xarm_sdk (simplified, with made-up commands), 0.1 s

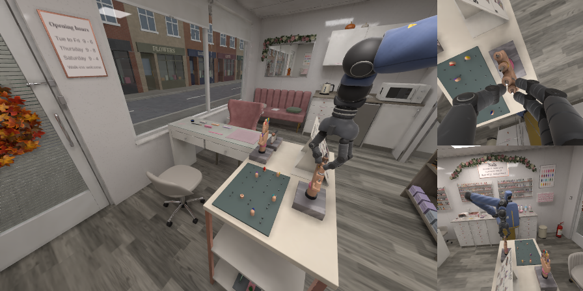R 721 -197 1092, 0 0 -100, -65 -76 0, 15, tips 0 -19 177, 15 19 178, -15 18 179. Camera 142 26 1412, 83 30 -47, 34 -94 0
arm.set_servo_cartesian([720.9, -196.8, 1092.0, -180.0, 0.1, -40.7])
arm.set_gripper_position(82)
arm.move_thumb(0.0, -18.8, 177.0)
arm.move_index(15.2, 19.1, 178.4)
arm.move_middle(-15.2, 17.9, 179.0)

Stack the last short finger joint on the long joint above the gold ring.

arm.set_servo_cartesian([720.8, -197.1, 1092.7, -180.0, 0.1, -40.8])
arm.set_gripper_position(97)
arm.move_thumb(0.0, -20.3, 177.0)
arm.move_index(15.2, 19.9, 178.4)
arm.move_middle(-15.2, 18.7, 179.1)
